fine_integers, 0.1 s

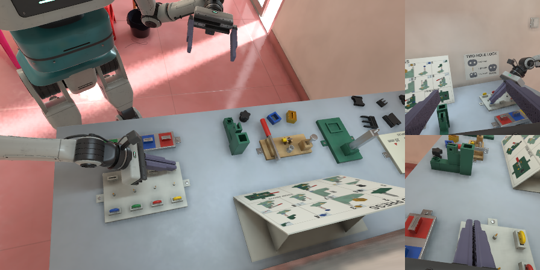R 575 52 825, 33 69 -64, 90 -43 0, 3. L 398 318 1025, 76 -64 -7, -64 -76 7, 128. Base. Camera 799 -139 1538, -31 41 -86, 61 77 15
57540,5191,82496,-21108,-13290,-9879,291,39817,31752,102500,18865,-6129,17115,12800,0,0,0

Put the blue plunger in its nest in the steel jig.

57541,5192,82995,-21106,-13297,-9882,0,39817,31753,102501,18865,-6129,17115,12800,-12,1,0
